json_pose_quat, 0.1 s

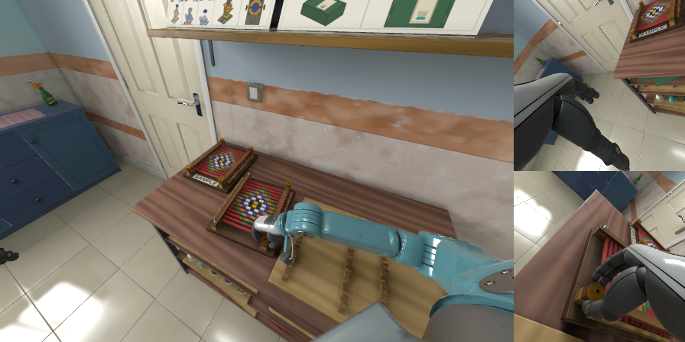R 390 -165 875, 0 -1 -100, 87 50 -1, 34, tips 15 22 124, 24 71 126, 6 72 125. L 366 336 1105, 0 0 -100, -100 0 0, 96, tips 15 12 123, 21 -106 124, 4 -106 125. Base. Head -22 41. Camera 127 -31 1431, 70 -28 -65, -37 -93 0
{"right": {"position": [0.390, -0.165, 0.875], "rotation": [0.000, 0.502, 0.865, -0.003], "gripper": 0.034, "thumb": [0.015, 0.022, 0.124], "index": [0.024, 0.071, 0.126], "middle": [0.006, 0.072, 0.125]}, "left": {"position": [0.366, 0.336, 1.105], "rotation": [0.000, 0.707, -0.707, 0.000], "gripper": 0.096, "thumb": [0.015, 0.012, 0.123], "index": [0.021, -0.106, 0.124], "middle": [0.004, -0.106, 0.125]}, "base": [0.000, 0.000, 0.000], "head": [-0.379, 0.713]}

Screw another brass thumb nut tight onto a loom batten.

{"right": {"position": [0.391, -0.166, 0.876], "rotation": [-0.004, 0.278, 0.961, 0.001]}, "left": {"position": [0.367, 0.336, 1.105]}, "head": [-0.377, 0.712]}
